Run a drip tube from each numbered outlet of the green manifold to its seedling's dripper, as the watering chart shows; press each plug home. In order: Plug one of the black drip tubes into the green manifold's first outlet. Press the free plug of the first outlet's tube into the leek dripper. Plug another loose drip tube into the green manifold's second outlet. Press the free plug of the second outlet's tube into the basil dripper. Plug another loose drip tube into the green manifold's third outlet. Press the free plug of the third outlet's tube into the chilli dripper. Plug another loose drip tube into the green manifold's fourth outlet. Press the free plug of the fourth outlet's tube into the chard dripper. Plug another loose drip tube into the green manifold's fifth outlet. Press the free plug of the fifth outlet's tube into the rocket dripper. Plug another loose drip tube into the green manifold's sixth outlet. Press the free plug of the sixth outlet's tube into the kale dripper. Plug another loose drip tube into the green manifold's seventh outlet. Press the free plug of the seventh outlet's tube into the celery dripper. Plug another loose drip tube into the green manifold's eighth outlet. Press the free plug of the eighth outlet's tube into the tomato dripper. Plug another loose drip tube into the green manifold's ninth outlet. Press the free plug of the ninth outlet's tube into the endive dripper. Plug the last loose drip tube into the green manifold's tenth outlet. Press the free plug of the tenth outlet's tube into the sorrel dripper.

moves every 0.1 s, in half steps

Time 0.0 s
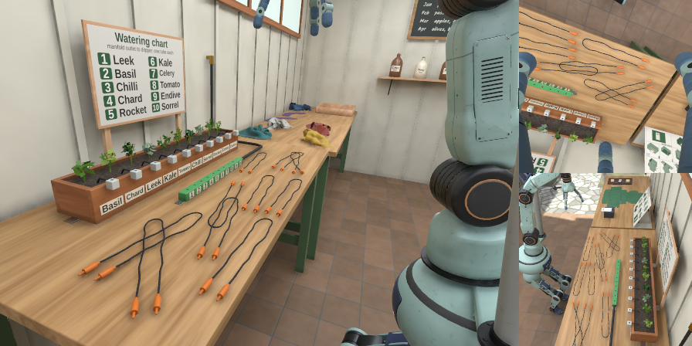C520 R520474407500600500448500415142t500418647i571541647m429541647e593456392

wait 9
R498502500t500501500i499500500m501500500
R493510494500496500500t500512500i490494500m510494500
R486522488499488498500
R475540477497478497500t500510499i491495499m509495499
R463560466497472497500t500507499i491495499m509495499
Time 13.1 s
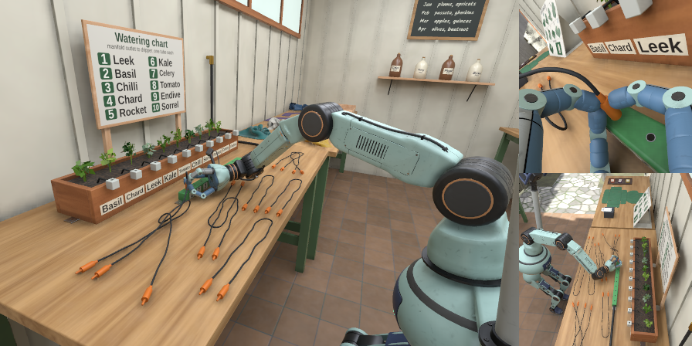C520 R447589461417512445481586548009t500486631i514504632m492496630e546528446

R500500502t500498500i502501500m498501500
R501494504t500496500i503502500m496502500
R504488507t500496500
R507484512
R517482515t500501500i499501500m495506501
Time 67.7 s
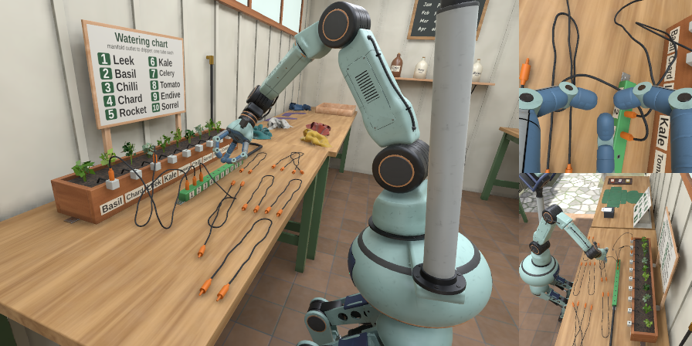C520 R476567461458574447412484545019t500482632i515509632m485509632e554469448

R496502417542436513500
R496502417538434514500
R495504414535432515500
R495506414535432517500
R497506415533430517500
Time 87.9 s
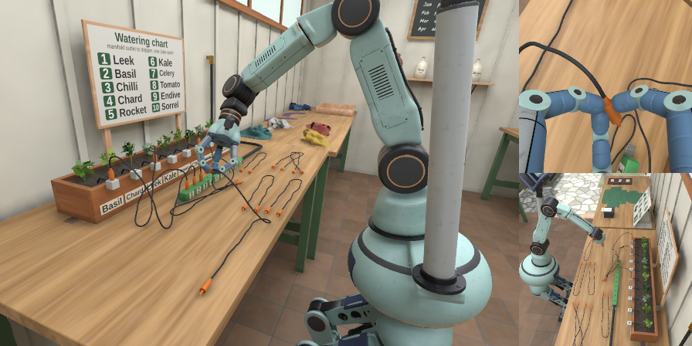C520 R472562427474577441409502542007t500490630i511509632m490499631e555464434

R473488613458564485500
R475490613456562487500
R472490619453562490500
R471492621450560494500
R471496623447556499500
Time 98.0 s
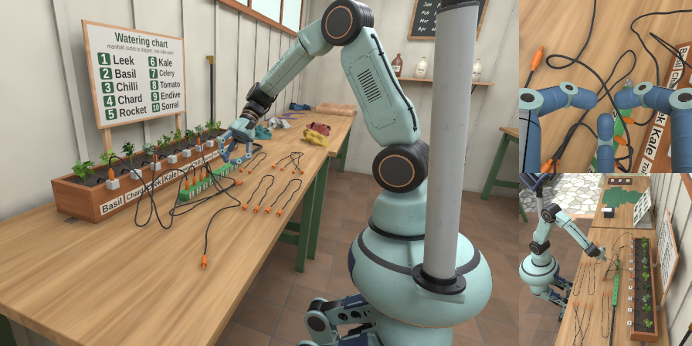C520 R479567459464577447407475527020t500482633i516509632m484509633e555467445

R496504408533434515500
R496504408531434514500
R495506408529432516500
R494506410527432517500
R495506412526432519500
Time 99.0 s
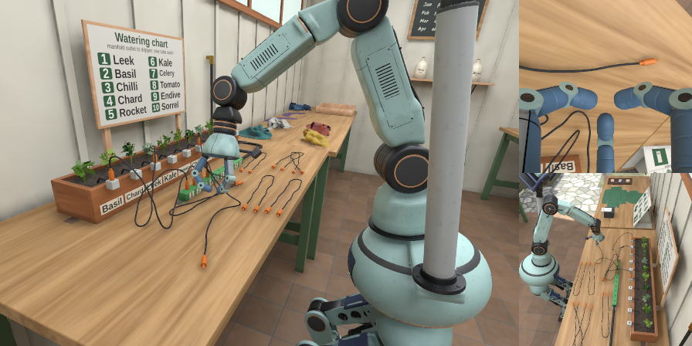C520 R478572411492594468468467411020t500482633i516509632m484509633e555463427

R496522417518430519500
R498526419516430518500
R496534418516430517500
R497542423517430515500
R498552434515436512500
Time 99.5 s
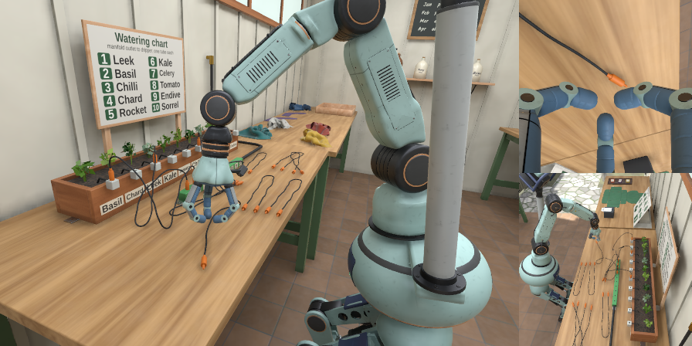C520 R477580389494598480535483408020t500482633i516509632m484509633e548466419

R499558448513446507500
R499548471507466504500
R499536487504482501500
R500518498502492500500
hold
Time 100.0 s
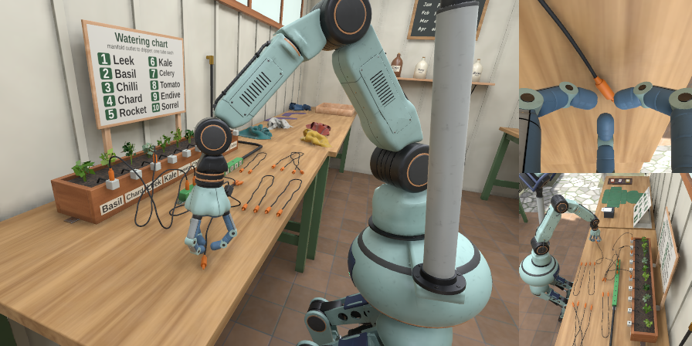C520 R477592381496599486562491422020t500482633i516509632m484509633e541471413

hold
hold
R494518500t500495500i504502500m496502500
R489536501
R489544501
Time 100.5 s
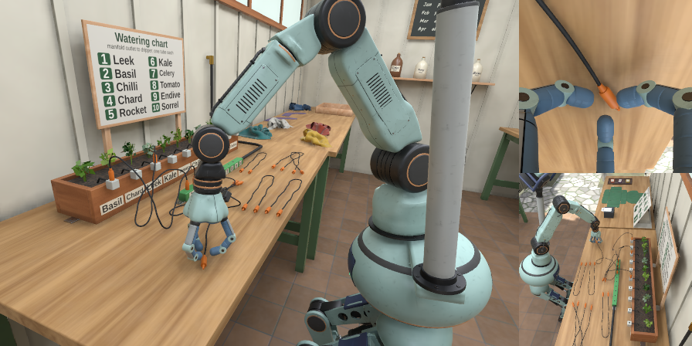C520 R475597382496599486562491422027t500478633i519511632m481511633e538473413

R494540500500500498500
R498524500
hold
hold
Rt500504501i496498501m504498500
hold
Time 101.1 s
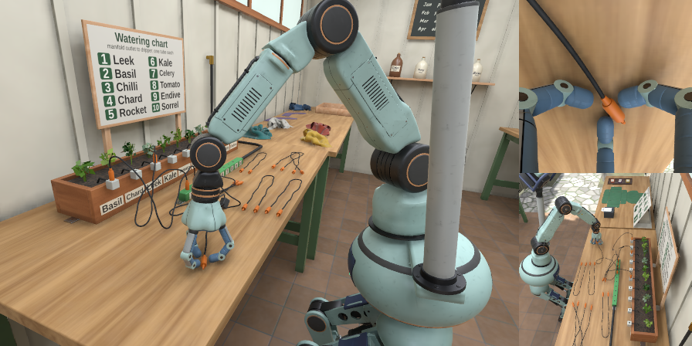C520 R475600382497599486562491422027t500479631i519511632m481511633e535476412

R502506499498500500500t500504501m504498500
Rt500503501i496498501m505497500
Ri496498501
Rt500502501m505497500
Rt500503501i501500500m500501499
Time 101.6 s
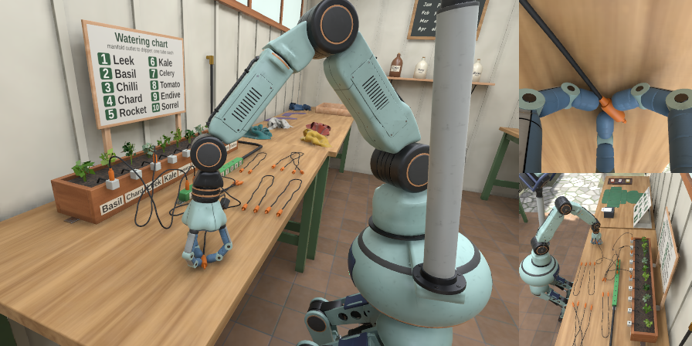C520 R475600382497599485562491422015t500484632i513508632m486507633e535476412

Rt500502499i496497497m506497496
Rt500505497i490494494m511495493
Rt500507495i486492491m514492490
Ri487493492m512494492
Rm512496492
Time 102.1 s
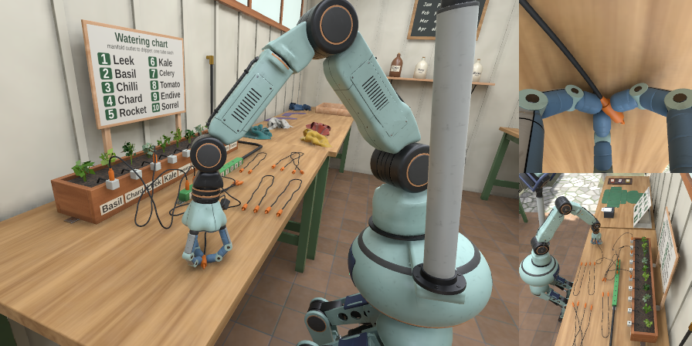C520 R475601382497599485562490422009t500488630i512507631m489502630e534476412

Rt500505497
Ri487493493
hold
R500494500500502500500
R500482500498506501500t500505497
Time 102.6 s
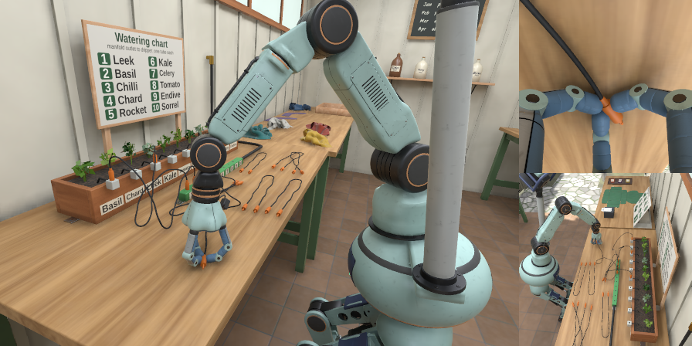C520 R475600382497599485561490421008t500488630i512507631m489500630e535476412

R500460502491518504500t500504498i489493493m510500494
R499430506484532504500t500503499i491494495m509501496
R493410511479546503500
R490400516473560499500
R484402521469566498500t500504498i490493494
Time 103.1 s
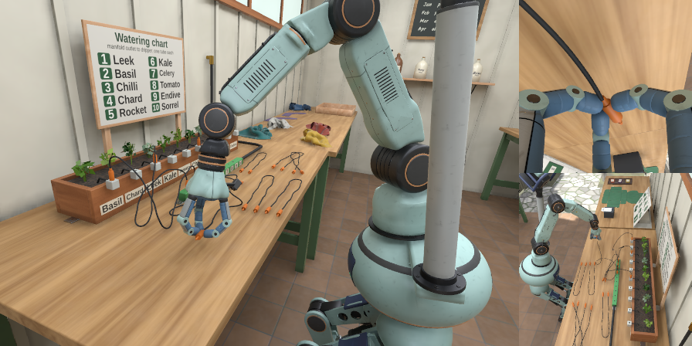C520 R473581383487595473531478408008t500489630i512508632m490500631e548466418

R479412526466568496500i489493493m510500495
R478424530465568491500t500505497i488492492m511499494
R476434531463566491500t500506496i487491491m512499492
R474444530462564488500t500507496i486491491m513498492
R471450534460564486500
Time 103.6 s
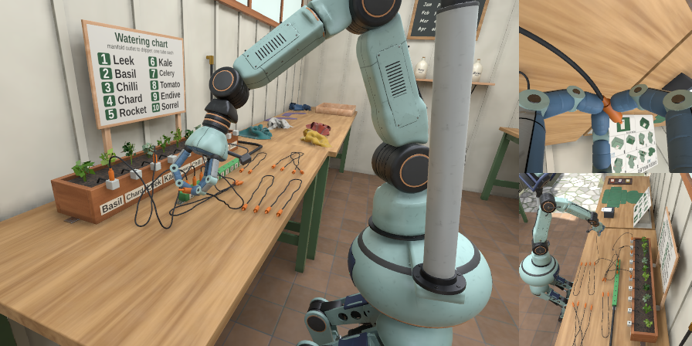C520 R467561391471585456471448420007t500489630i512508632m490500631e559461424

R470456536460564486500i486491490
R468462537458562485500m513499492
R467468539456560485500i486490490
R465472541454558484500
R465474541453558484500
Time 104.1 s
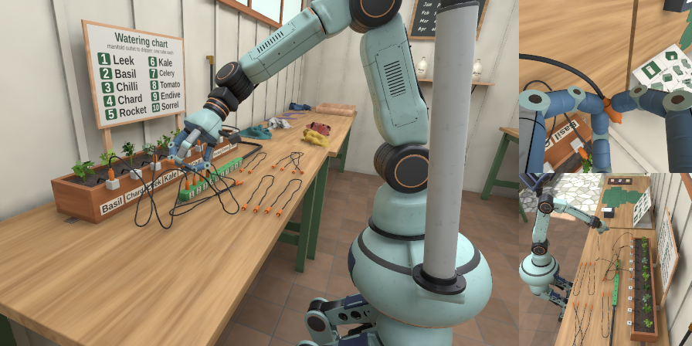C520 R457550401454571446429434474007t500490631i511508633m490499631e561460427

R465478541451556483500
R464484543449554483500
R462486546449554483500
R462488544449552483500
R460490544444550484500
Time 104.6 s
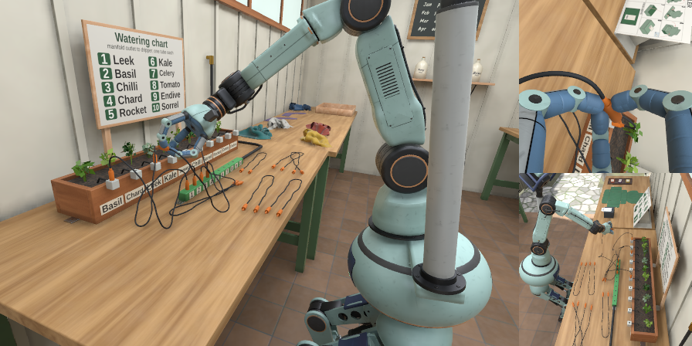C520 R447545412436554444423452542007t500490631i511508633m490499631e558462430

R460494545442548485500
R457496547441548487500
R458496545441546487500
R457498547441546487500
R457500547439544489500
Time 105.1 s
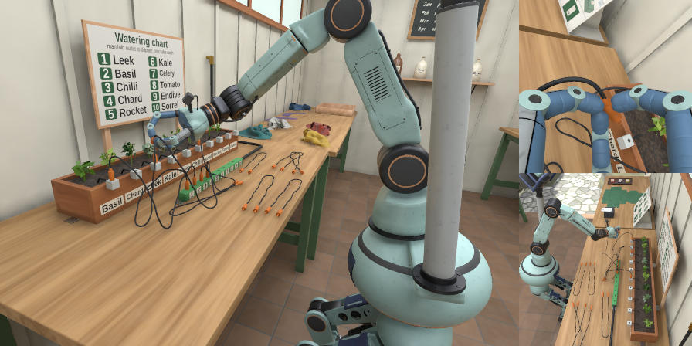C520 R435543425420535452448499586007t500490631i511508633m490499631e551466434

R457504547436544492500
R455508546438542493500
R456514544437540494500
R454522544435538496500
R449532545433538495500
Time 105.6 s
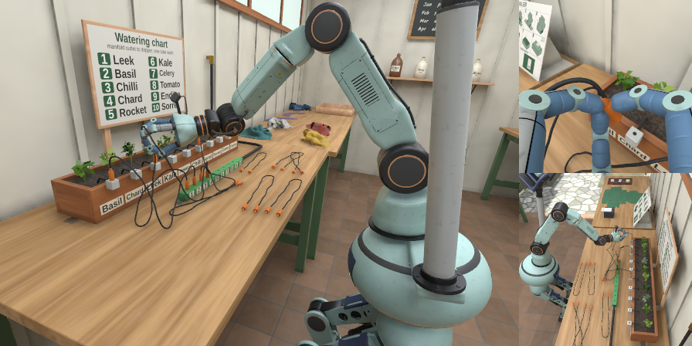C520 R422545439406517470483555582007t500490631i511508633m490499631e541473438

R453546540439534495500
R460560529448530495500
R470560519462522496500
R482546508480512497500
R494528500492506498500t500505497i488491492m512500493
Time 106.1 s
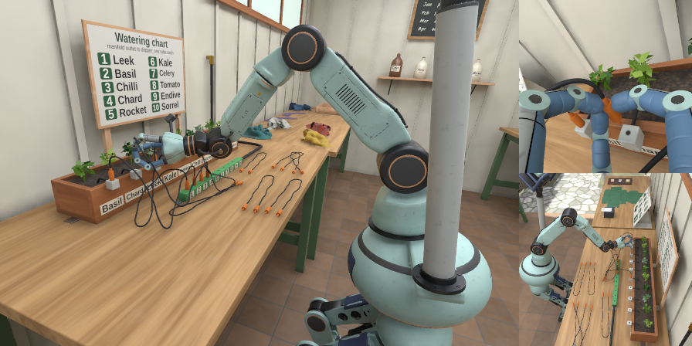C520 R412558447402512486502584554007t500490631i511508633m490499631e529484440

R499512498t500504498i489492493m510501495
Rm510501494
R500500500t500506497i487491491m512500493
Rt500507496i486490490m513499492
R500502502499498498500i485490489m514499491
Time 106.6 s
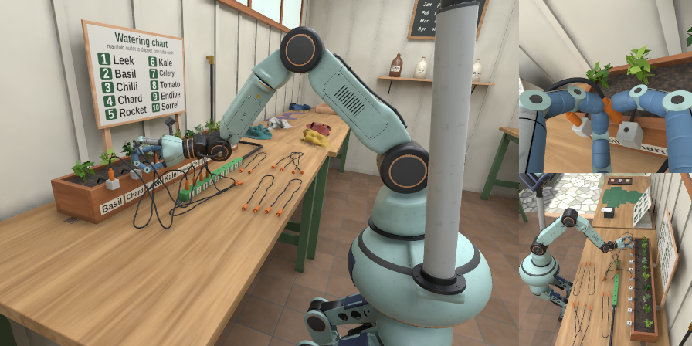C520 R412560447402512487503585553006t500490631i511508633m490499632e528485440

R500506502497498495500t500504497i489492492m510500494
R500510502498500493500i489492493
R501510504500500494500t500505496i488491491m512500493
R500510502500498494500t500507496i486490490m513499492
R498510501t500507495i485490489m514499491
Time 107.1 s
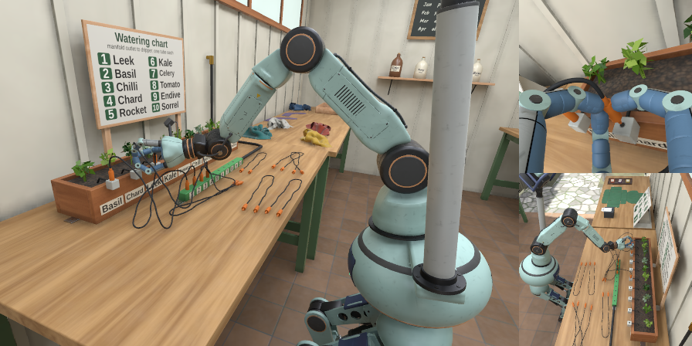C520 R412562447403517486507585552007t500490631i511508633m490499632e528485440

R496512499
R494510499
R496510499
R500512500
R500516500
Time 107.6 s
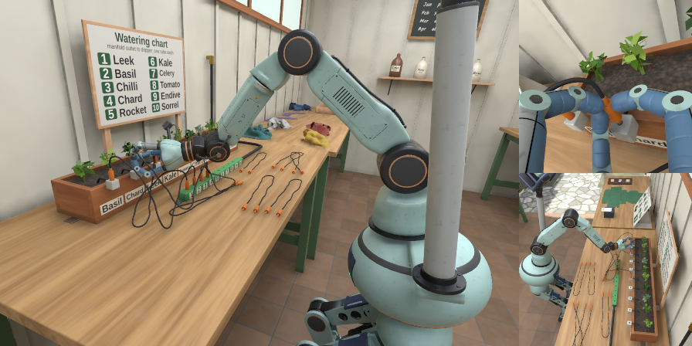C520 R412564447403517486508585552006t500490631i511508633m490499632e527486441

R500522500
R500528500
R500532500
R500532500
hold
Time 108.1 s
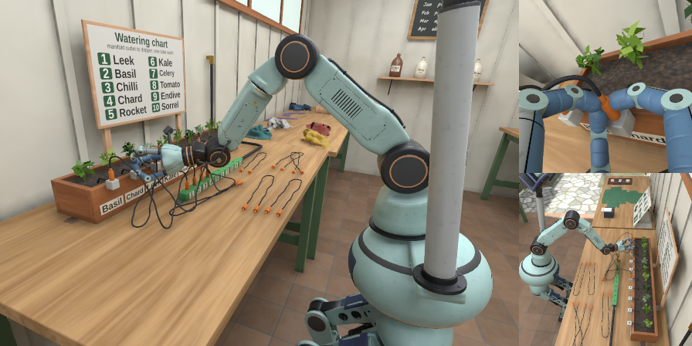C520 R412568447402516485507585552008t500487632i512505633m491496631e525489441

hold
hold
R500512500t500509496i486494491m509499493
R500506500t500504498i493498495m502503497
R500502500t500497500i501502499m494507500
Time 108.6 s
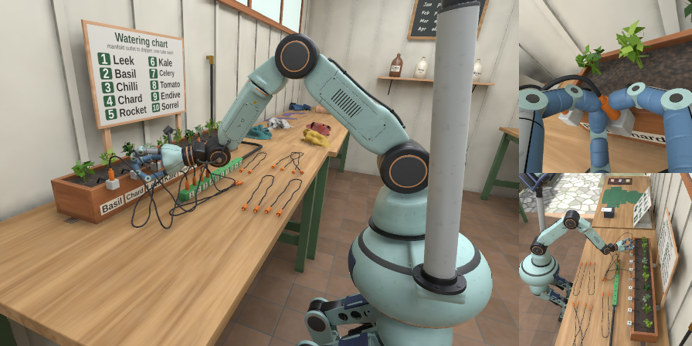C520 R412568446403517485507585552008t500487632i512505633m491496631e526488441

R502500500t500495501i503504500m492509501
R506496501t500495501i503504500m492509502
R512490503t500496501i503503500m493509502
R520482503t500497501m496508502
R532474502t500499501i502501500m501504501
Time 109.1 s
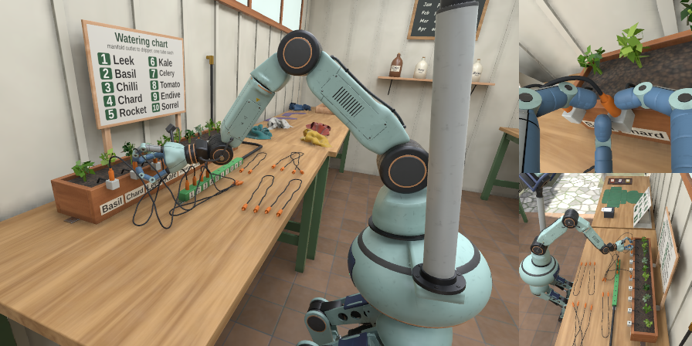C520 R415566447403518485508585552023t500481633i516510633m481509633e528486441

R550466506500498498500t500501500m503501500
R567458511501496496500
R581438514503490495500
R582424517508480494500i499499500m501499500
R574434525511472490500
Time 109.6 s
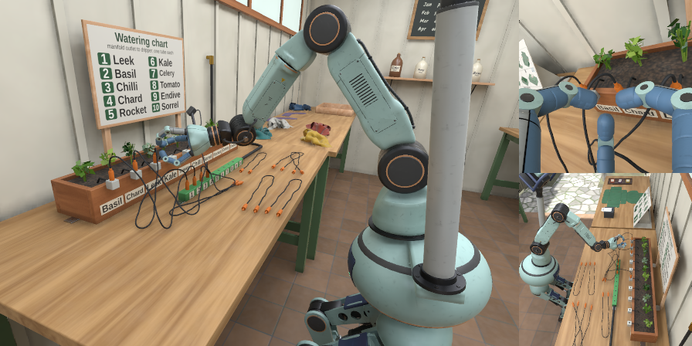C520 R433552450405521479506583555021t500482633i517510633m484510633e544471440

R561458534515470483500
R557484545519470476500
R561504553522472470500
R564520557523476465500
R563528559527478459500
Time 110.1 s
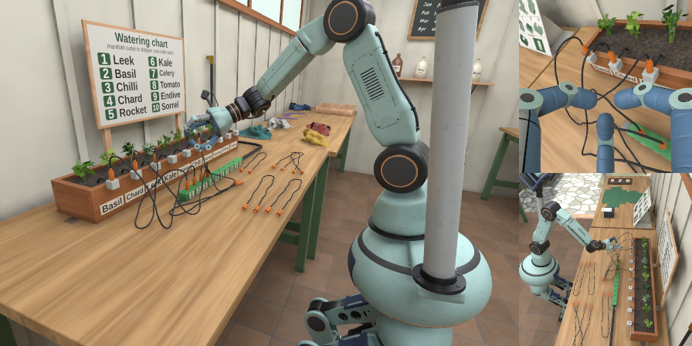C520 R450549461420547462508571570020t500482633i516509633m485509633e555466443

R563532561530480456500
R564536564533482453500
R565540562535484451500
R565546562538484450500
R561552561540486448500
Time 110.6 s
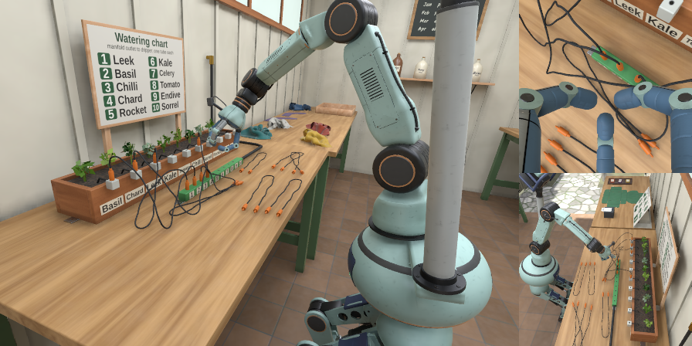C520 R469560477454584471519541589020t500482633i516509633m485509633e556466445

R559560560540486446500
R556572555543486445500
R553584553541484444500
R537590540535484453500
R524588527524486463500
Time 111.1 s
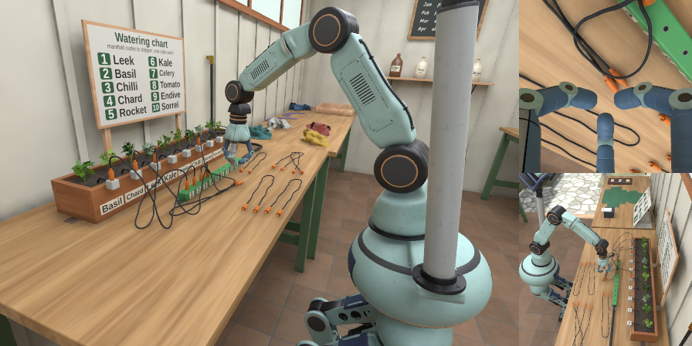C520 R485581492501600500515499599020t500482633i516509633m485509633e546473448

R511566513515492475500
R503542505508496485500
R500520500
hold
hold
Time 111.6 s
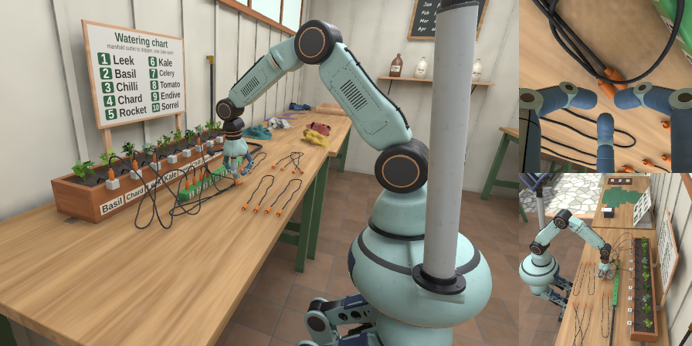C520 R487591494513599507510491599020t500482633i516509633m485509633e539479451

hold
R501502504500498500500t500495500i504502500m496502500
R502504509
R504506516502498500500i503502500
R507510522502496500500t500499500
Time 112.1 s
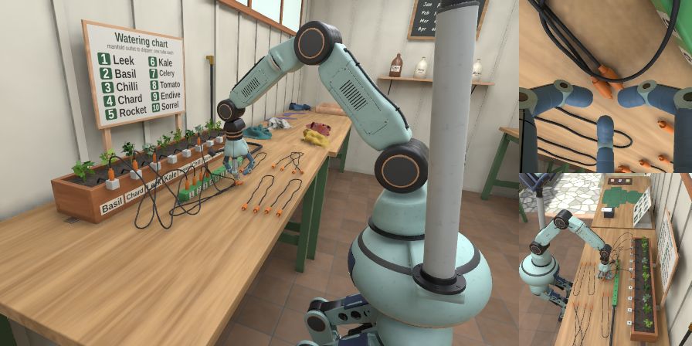C520 R487592497513599508509491599028t500477633i519511633m481511633e539479451

R508514527502496500500
R507518529502496500500
R507520522500496500500
R503516513
R501514504
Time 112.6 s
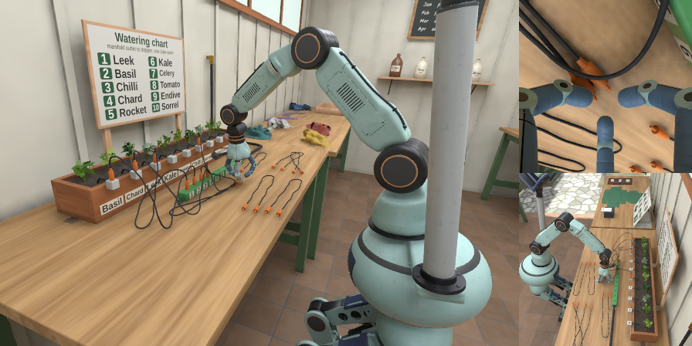C520 R489597502512599509506490599029t500477633i519511633m481511633e538482455

R501512502
R505506505
R509504513
R518504527
R526504537
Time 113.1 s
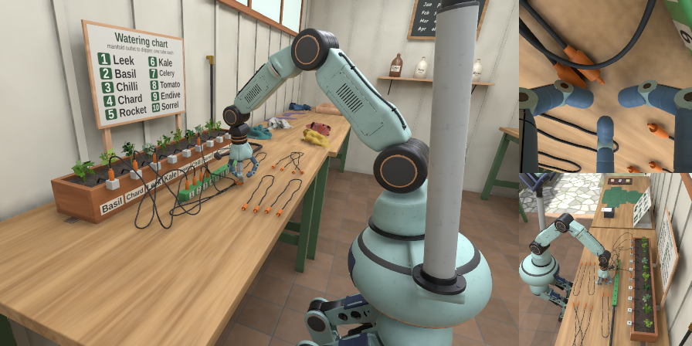C520 R492598506512599509506491599028t500478632i519511633m481511633e538483456

R530504545t500499502
R530500545t500499501
R524498535
R516498525t500500499
R509488515
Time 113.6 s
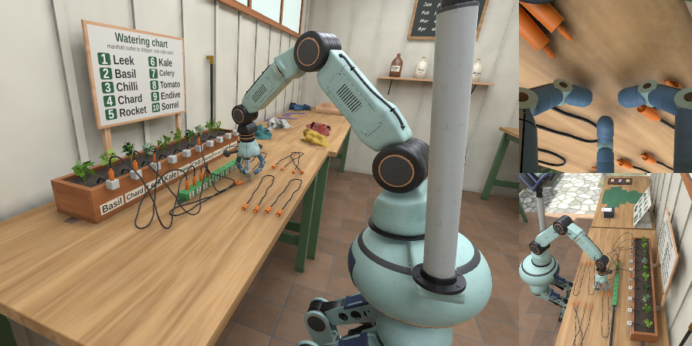C520 R498598516512599509506491599029t500477633i519511633m481511633e541483461

R501478502
R496478484
R491482471
R490484465
R490484466
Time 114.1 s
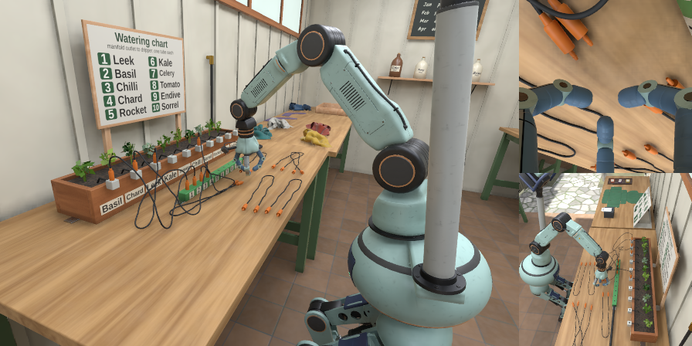C520 R496592510512599509506490599029t500477632i519511633m481511633e542480457

R493490478
hold
hold
hold
R497502495500504500500
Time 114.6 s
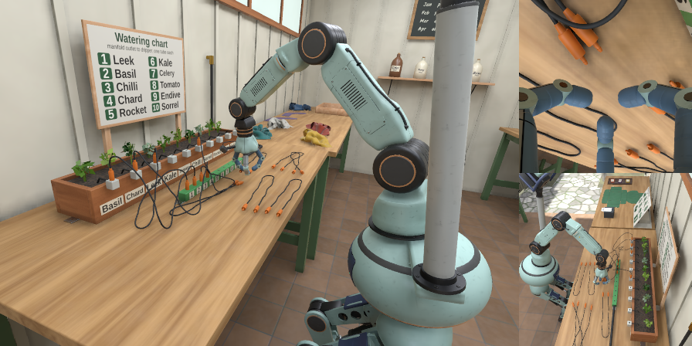C520 R496591508512599509506490599029t500477632i519511633m481511633e543479456

R495502486500508500500
R490504473500516502500
R483508461500524502500
R481516454500530502500
R481524454500530500500
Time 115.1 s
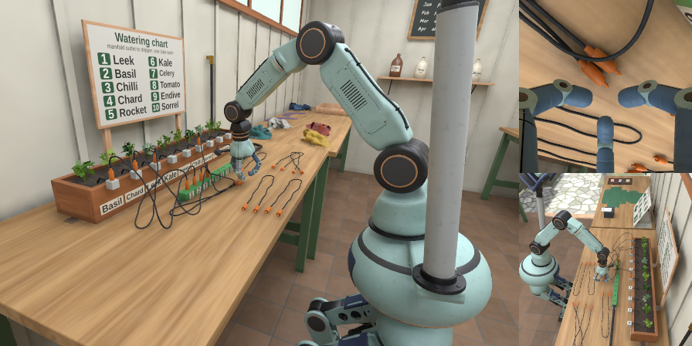C520 R492594499513599506526490596029t500477632i519511633m481511633e541479453

R488526468498520500500
R494522484499510498500
R501516494
R506510493
R511508488
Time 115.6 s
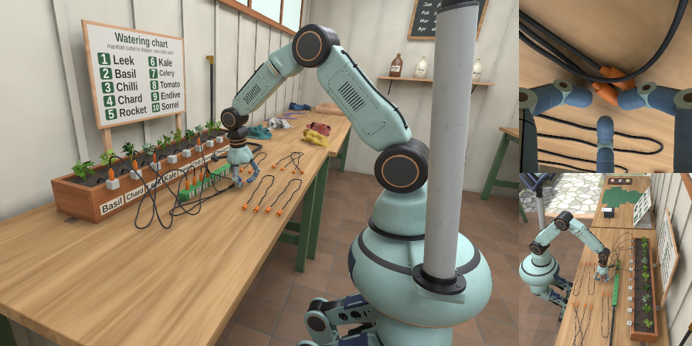C520 R492599494514599505533490594028t500477632i518512632m481511633e538481453

R513508483i502500502
R511504474i502499501
R510500469
R510500469
R511500474
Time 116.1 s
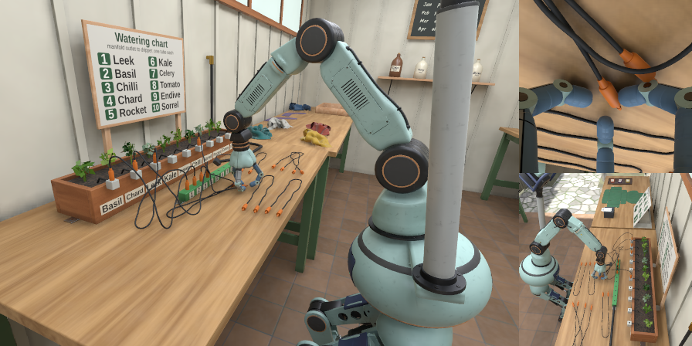C520 R495599487514599505533490594029t500477632i520511633m481511633e540478450

R511500480
R508498485i499500500
R499486496
R495476505
R495474511498508500500
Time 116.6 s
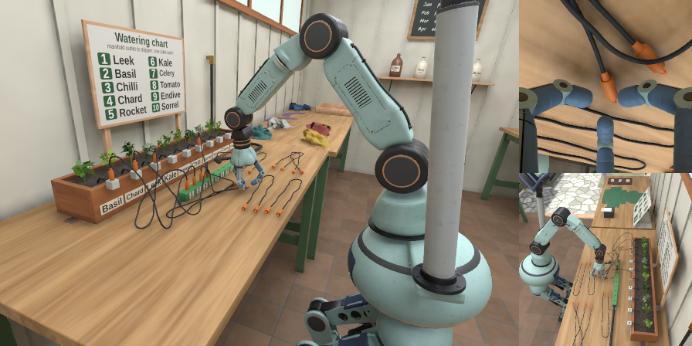C520 R495596486514599505533491594029t500477632i519511633m481511633e542476448

R495478513500518500500
R495480513500520500500
R495482511500520500500
R496488507
R499496504500504500500
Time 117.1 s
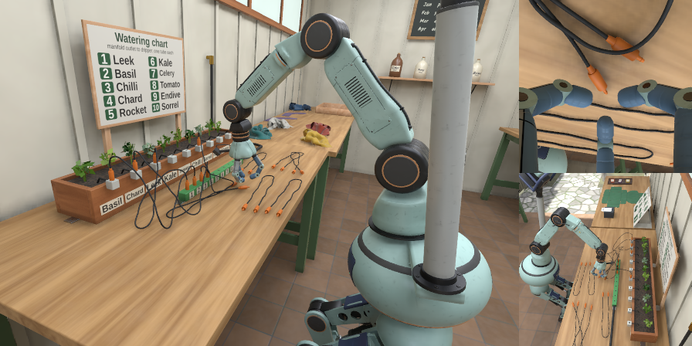C520 R494591488515599503547491588029t500477632i519511633m481511633e543476449

hold
hold
R485512486503510503500
R472524472507520506500
R481540479507526504500
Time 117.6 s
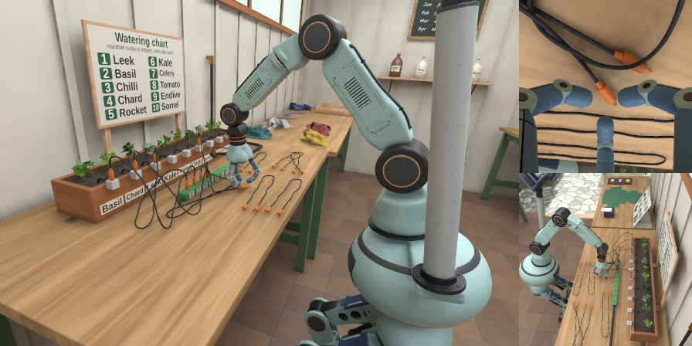C520 R490595485513599504555489582029t500477632i519511633m481511633e541476448

R494550490504526501500
R500534500502518500500
hold
R502504500t500499502
hold
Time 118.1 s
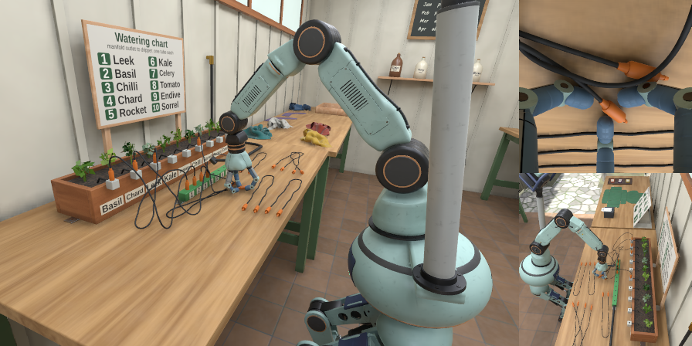C520 R490600484513599504564488576028t500479631i519511633m481511633e538479449

Rt500503502i495497500m505498500
hold
Rt500503502m505497500
Rt500503502i495497500m505497500
Rt500502501i495497500m505497500
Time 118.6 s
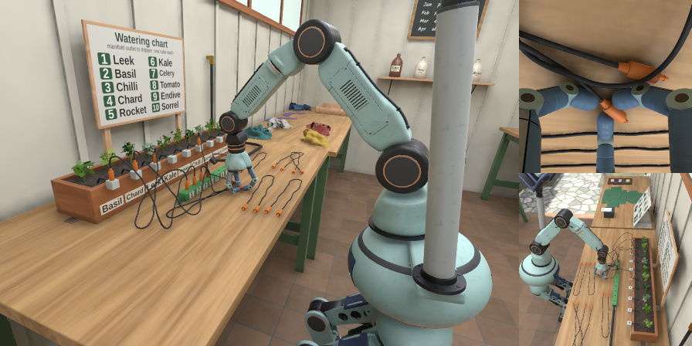C520 R490600484513599504564488576016t500483632i514508633m486508633e538479449

Rt500503501i500500499m500500499
Rt500503501
Rt500504500
Rt500503501
Rt500503501
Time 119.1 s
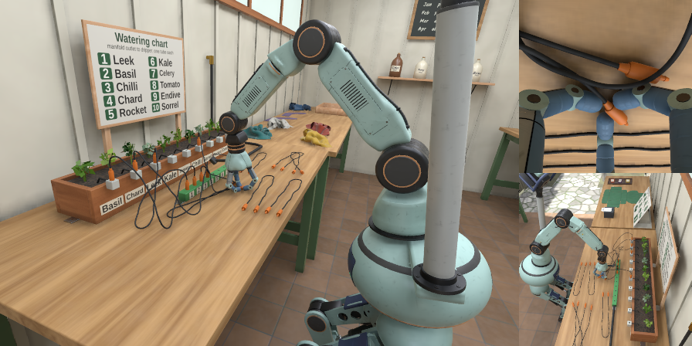C520 R490601484513599504564488576014t500488632i515508632m486508632e538479449

Rt500503501
Rt500503501
Rt500503501
Rt500503501
Rt500503501
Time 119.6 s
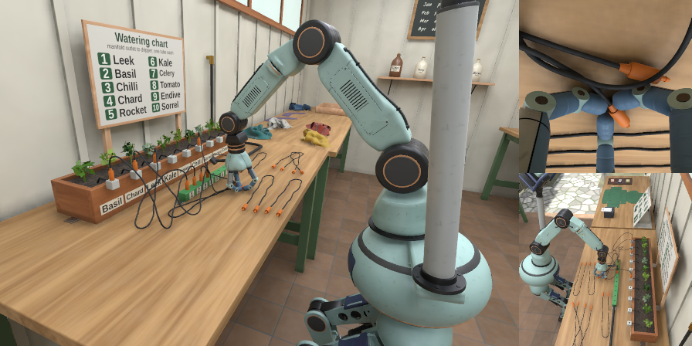C520 R490601484513599504564488576010t500494632i515508632m486508632e538479449

Rt500504501
Rt500504501
Rt500504501
Rt500501499i497498499m503499499
Rt500504497i492495496m508495496
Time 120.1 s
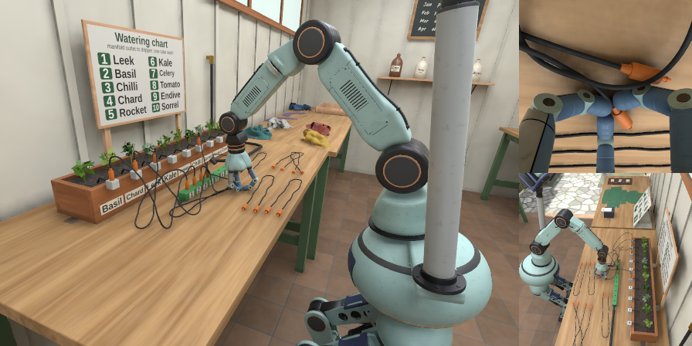C520 R490601484513599504564488576006t500498632i514508632m487508632e538479449

Rt500507494i487492492m512493492
Ri489494493m509495494
Rt500505496i492495495m506497496
Rt500505497
hold
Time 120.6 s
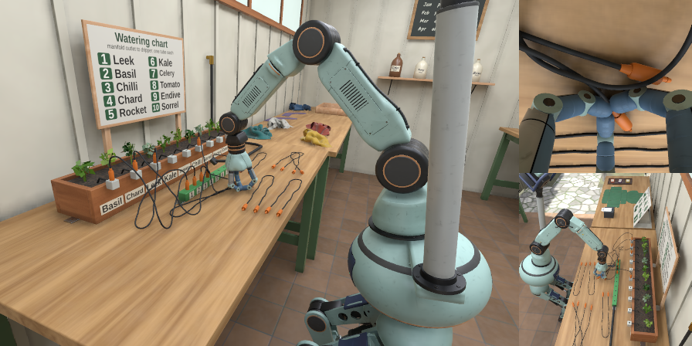C520 R491601484513599504564488576001t500499631i511507631m491505630e538479449

hold
hold
hold
hold
hold
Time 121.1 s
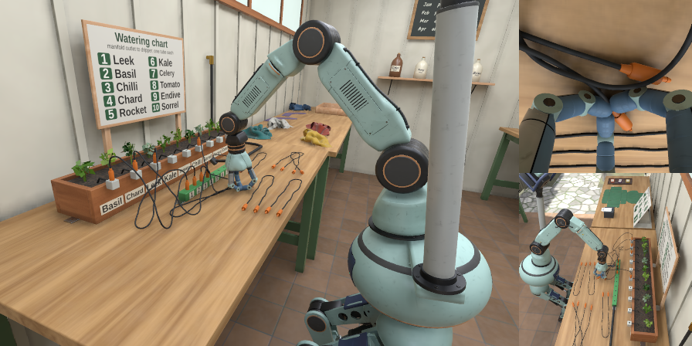C520 R491601484513599504564488576001t500499631i511507631m491506630e538479449

hold
hold
hold
hold
hold
